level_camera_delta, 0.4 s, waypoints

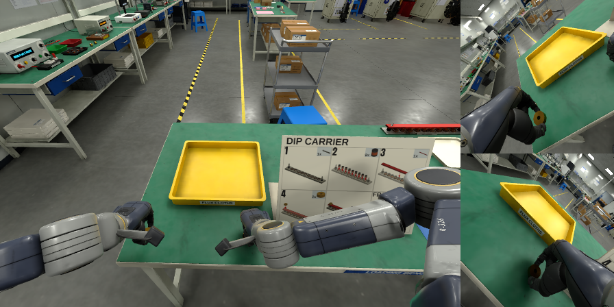R 52 588 269, 0 100 0, -19 0 98, 12, tips 15 28 125, 15 66 126, 7 43 64, -9 41 58, -21 41 52. L -210 497 236, 0 100 0, -1 0 -100, 13, tips 14 -27 124, 15 -66 125, 6 -45 63, -10 -43 56, -22 -42 51. Base. Head 0 43. Camera 610, 0 68 73, 100 0 0

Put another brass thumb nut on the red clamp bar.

R502462492499501500488t501510498i501490498m500501499r499501499l500501499 L500500500500500500487t501492498i501507498m500500500r500500500l501501500 B500500500 E501500
